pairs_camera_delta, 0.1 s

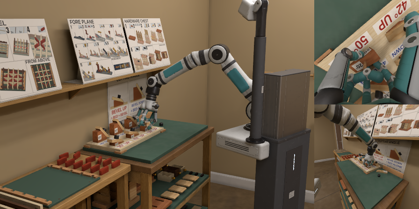R -67 123 2200, -20 98 -6, -86 -15 49, 34, tips 0 -24 147, 109 -35 131, 15 21 147, -14 21 147, 20 6 93. Base. Camera 1473, 0 -98 -22

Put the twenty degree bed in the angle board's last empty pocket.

position x=+0 y=+0 z=+0 rotation rx=+0.1 ry=+0.0 rz=+0.1 grip=+16 thumb thumb_x=+0 thumb_y=-9 thumb_z=-3 index index_x=+2 index_y=-1 index_z=-2 middle middle_x=+4 middle_y=+6 middle_z=-1 ring ring_x=-4 ring_y=+6 ring_z=-1 little little_x=+0 little_y=+0 little_z=+0 | base forward=+0 left=+0 turn_left=+0.0
